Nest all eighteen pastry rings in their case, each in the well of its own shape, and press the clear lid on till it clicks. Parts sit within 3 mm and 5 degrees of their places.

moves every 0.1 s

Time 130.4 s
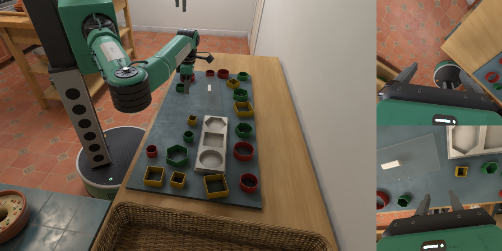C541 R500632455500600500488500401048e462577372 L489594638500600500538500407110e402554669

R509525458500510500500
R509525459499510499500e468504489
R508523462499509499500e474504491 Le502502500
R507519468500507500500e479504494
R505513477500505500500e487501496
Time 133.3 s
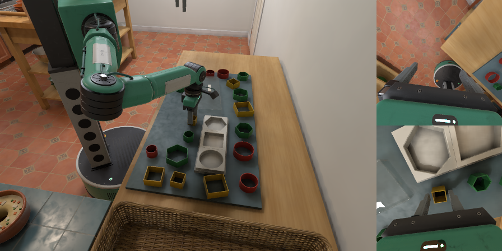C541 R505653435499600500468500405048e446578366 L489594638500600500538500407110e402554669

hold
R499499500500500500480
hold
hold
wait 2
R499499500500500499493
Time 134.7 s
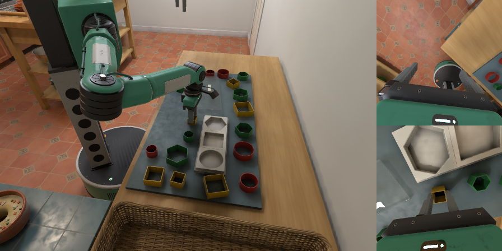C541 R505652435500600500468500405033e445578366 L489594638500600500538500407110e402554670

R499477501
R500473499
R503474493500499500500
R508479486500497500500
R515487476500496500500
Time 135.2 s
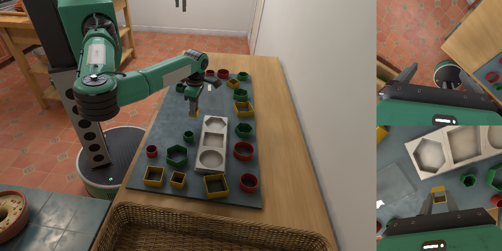C541 R507640432499600500470500405033e442578365 L489594638500600500538500407110e402554670

R521493466500495500500e494502499
R524497459500494500500e494504499
R525499457500493499500e498502500
R524503460499494499500e500500500
R520506466499495500500
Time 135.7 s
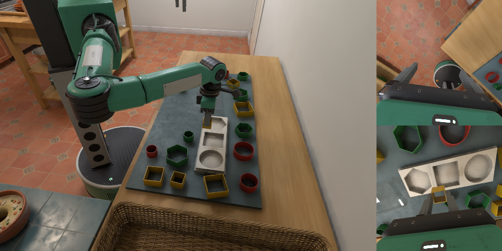C541 R520639411499600501481501402033e439579364 L489594638500600500538500407110e402554670

R514506477499496500500
R508506486499497499500
R504503493
R501501497
hold
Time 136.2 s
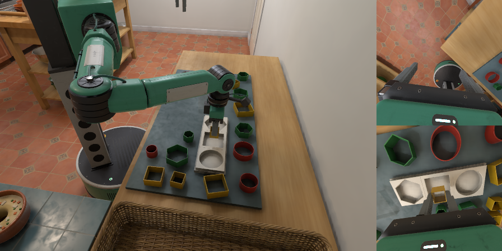C541 R525642403500600500485500401033e441579364 L489594638500600500538500407110e402554670

R499499500
hold
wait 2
R499503501
R499509502501501501500
R499516502501502501500
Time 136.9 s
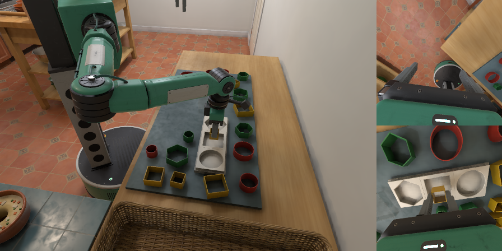C541 R525645404499600501484500401033e441578364 L489594638500600500538500407110e402554670

R499521501
R499517501
R498510500
R498505500
R499503500
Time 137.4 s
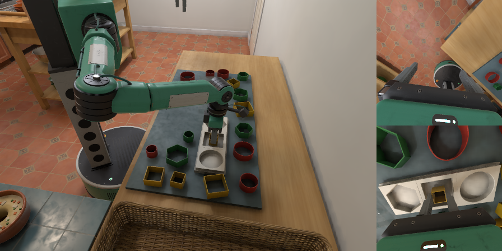C541 R525652404499600501483501401033e443578365 L489594638500600500538500407110e402554669

R499501501
hold
hold
R499500501501500500523
hold
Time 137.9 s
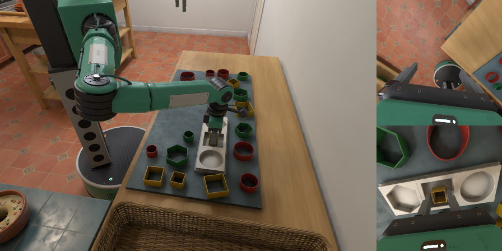C541 R525653404499600501483501401050e443578365 L489594638500600500538500407110e402554669

hold
hold
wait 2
R499490500499500500500
R499482499
R497479497500502500500e494503499
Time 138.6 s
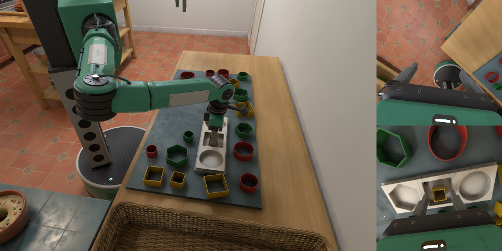C541 R525649404499600500483500401056e442578365 L489594638500600500538500407110e402554669

R494480495500506500500e491505498
R492481491500510499500
R490484487500514500500
R488490485500516500500
R487497484499517500500
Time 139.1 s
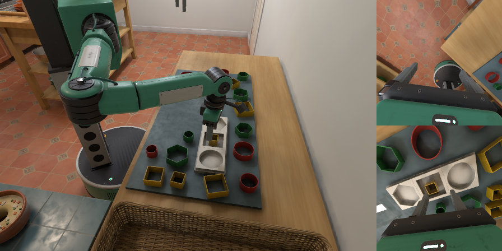C541 R521641398499600501463500407056e434579363 L489594638500600500538500407110e402554670

R486499483499518500500
R486499483500518500500
R486499484500518499500
R486499483500518499500e483504499
R486499483500518500500e484504499
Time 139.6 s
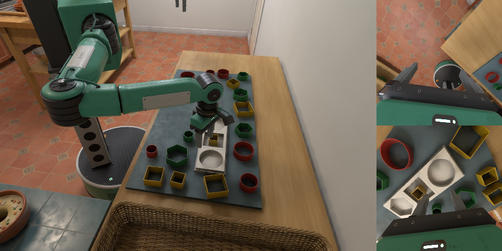C541 R514641388500600501434500425056e424580362 L489594638500600500538500407110e402554669

R486499483500518500500e487502500
R487498484499518500500e487502500
R487499484499517500500
R486499483500517500500
R486499483500518500500
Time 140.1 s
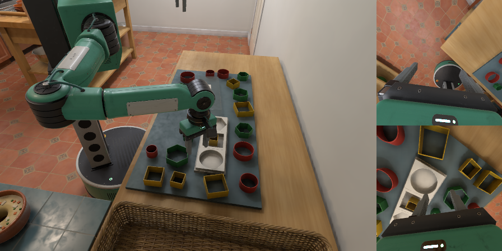C541 R507641379500600500413500451056e415581362 L489594638500600500538500407110e402554670

R487498484500518499500
R486499483500518499500e484502501
R486499483500518500500e486502501
R486499483499518500500e487501501
R487499484499517500500e488502502 Le501497499
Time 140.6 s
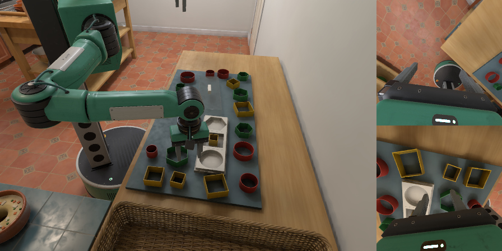C541 R500641369500600500401500484056e407581362 L489594638500600500538500407110e402555669

R486499484500517500500e487504502
R486500483500518500500
R486502483500518500500
R488503485499516500500
R489505488499513500500
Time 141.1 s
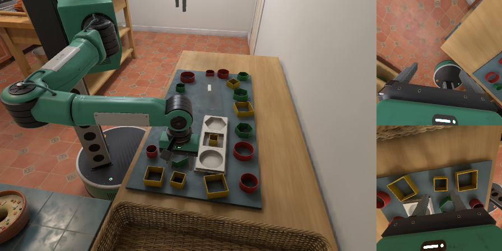C541 R493642360500600500401500517056e400581364 L489594638500600500538500407110e402554669

R492505491500509500500
R495503494500506500500
hold
hold
hold
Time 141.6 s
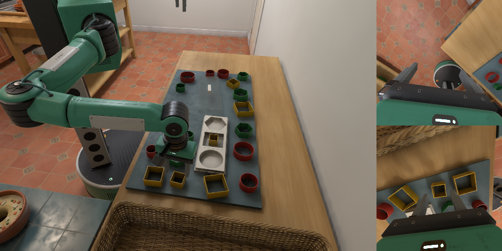C541 R491644358500600500404500526056e399581364 L489594638500600500538500407110e402554669

hold
hold
R499505502500501500500e501505500
R500512503500502500500
R500516502500502499500
R500516501
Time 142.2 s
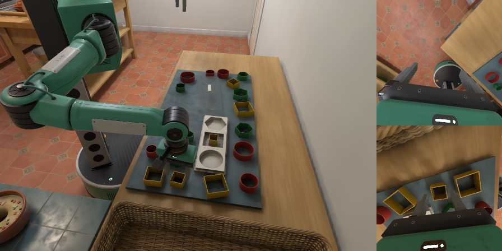C541 R492650358500600500404500529056e399583364 L489594638500600500538500407110e402554669

R499513501
R499509501
R499504500500500500500
hold
hold
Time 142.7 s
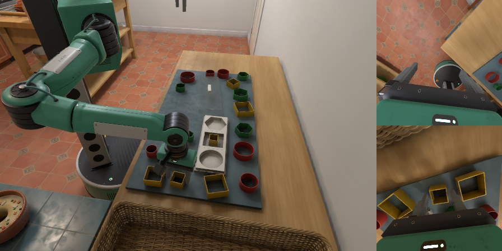C541 R492653358500600500404500529056e400583364 L489594638500600500538500407110e402554669

R498499501500500500480
hold
hold
hold
hold
R499499500500500500493
R499499500500500500504
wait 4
R500492500e501502500
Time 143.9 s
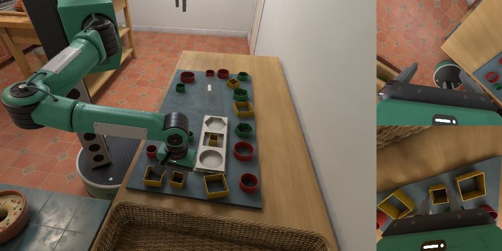C541 R492653358500600500404500529041e400583364 L489594638500600500538500407110e402554669

R501484500e500501500
R501476500e499499500
R500473502
R503474507500499500500
R508479513
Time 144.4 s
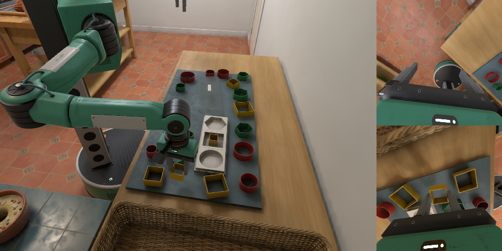C541 R493642359500600500404500528041e400582364 L489594638500600500538500407110e402554669

R515486522500498500500
R521493531500498500500e524502497
R525497537500497500500e529502496
R528498539500497499500e532499497
R527499540500497500500e534500498
